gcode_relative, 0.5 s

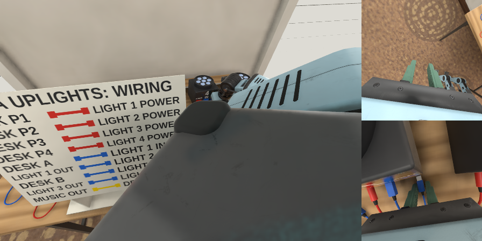R 289 -690 15, 25 -26 -93, -72 -69 0, 20. L 288 570 332, 35 0 -94, -1 -100 0, 30. Base. Head -58 48. Camera 139 -66 565, 36 -57 -74, -85 -53 0

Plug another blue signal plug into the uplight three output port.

T1 G91 G1 X-5.0 Y3.8 Z8.4 A0.0 B0.0 C0.0 S0.3
